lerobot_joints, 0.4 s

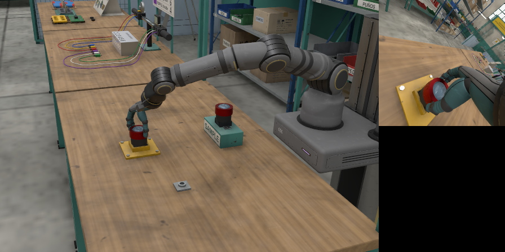R joints -19 62 -42 60 4 49 64, 645 -112 69, 0 1 -100, 42 -91 -1, 57, tips 14 4 105, 21 74 106, 6 75 105. Torso joints 574. Base. Camera 887 1089 653, -29 -86 -42, -95 32 2
{"j1.pos": -18.5, "j2.pos": 62.0, "j3.pos": -41.8, "j4.pos": 59.7, "j5.pos": 4.1, "j6.pos": 48.9, "j7.pos": 64.3, "grip.pos": 71, "thumb_x.pos": 13.9, "thumb_y.pos": 4.4, "thumb_z.pos": 104.8, "index_x.pos": 20.8, "index_y.pos": 74.0, "index_z.pos": 105.6, "middle_x.pos": 5.6, "middle_y.pos": 74.6, "middle_z.pos": 105.4, "t1.pos": 573.8, "forward.pos": 0.0, "left.pos": 0.0, "turn_left.pos": 0.0}

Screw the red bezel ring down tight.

{"j1.pos": 14.7, "j2.pos": 45.5, "j3.pos": 2.7, "j4.pos": 77.1, "j5.pos": 4.2, "j6.pos": 21.2, "j7.pos": -9.2, "grip.pos": 78, "thumb_x.pos": 13.1, "thumb_y.pos": 1.9, "thumb_z.pos": 104.8, "index_x.pos": 19.8, "index_y.pos": 76.9, "index_z.pos": 105.6, "middle_x.pos": 5.6, "middle_y.pos": 77.8, "middle_z.pos": 105.4, "t1.pos": 573.8, "forward.pos": 0.1, "left.pos": -0.1, "turn_left.pos": 0.0}
